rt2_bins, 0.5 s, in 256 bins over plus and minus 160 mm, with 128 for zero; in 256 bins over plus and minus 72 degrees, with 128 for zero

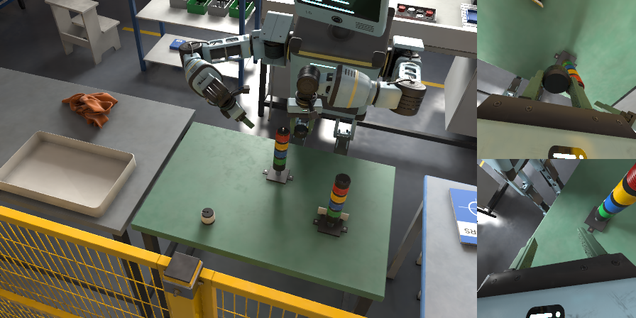R 344 -279 1003, -40 43 -81, 73 69 0, 78. L 430 -53 1081, 1 0 -100, 27 -96 0, 49. Base. Camera 1543 65 2063, -67 -21 -72, -30 95 1

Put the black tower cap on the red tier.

0 128 128 128 128 128 128 74 99 63 129 128 128 181 173 128 128 128
